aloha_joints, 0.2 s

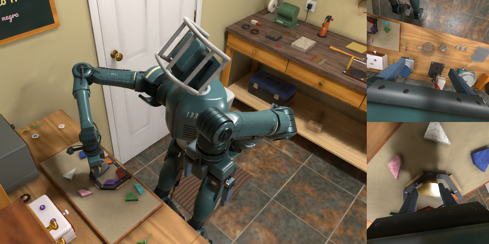R joints 103 48 -117 113 -89 71 87, 418 -209 71, 1 -1 -100, -42 -91 1, 53. L joints 163 34 -145 62 -43 115 -170, 408 363 516, 0 0 -100, 0 100 0, 110. Torso joints 422. Base. Camera 797 626 1161, -55 -49 -68, -70 72 4
[2.837, 0.600, -2.526, 1.080, -0.745, 2.013, -2.969, 1.00, 1.798, 0.841, -2.045, 1.965, -1.554, 1.240, 1.519, 0.48, 0.422, 0.000, 0.000, 0.000]

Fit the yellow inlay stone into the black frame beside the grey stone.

[2.837, 0.600, -2.526, 1.080, -0.745, 2.013, -2.969, 1.00, 1.792, 0.843, -2.048, 1.961, -1.559, 1.235, 1.517, 0.44, 0.422, 0.000, 0.000, 0.000]
